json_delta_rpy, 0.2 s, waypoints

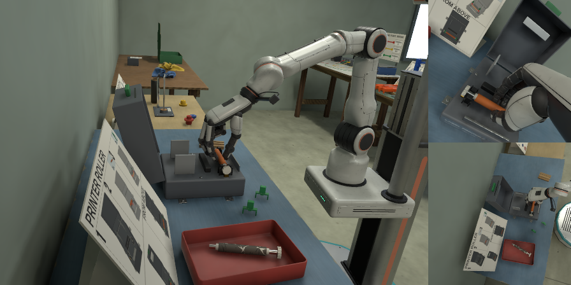R 605 196 96, 0 3 -100, 100 10 0, 13, tips 21 52 177, 33 86 178, 9 87 177, -14 61 80, -31 59 72. Camera 756 1184 527, -12 -92 -37, -99 10 7

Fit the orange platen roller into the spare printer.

{"arm": {"position": {"x": 0.7, "y": -0.1, "z": 0.7}, "rotation": {"roll": 0.1, "pitch": 0.0, "yaw": -0.1}, "grip": 0.00, "thumb": {"thumb_x": 0.5, "thumb_y": 10.0, "thumb_z": -3.0}, "index": {"index_x": -0.5, "index_y": -5.0, "index_z": -1.0}, "middle": {"middle_x": 0.0, "middle_y": -4.0, "middle_z": -1.0}, "ring": {"ring_x": -0.2, "ring_y": 0.3, "ring_z": -0.4}, "little": {"little_x": 0.9, "little_y": -0.5, "little_z": 0.4}}}
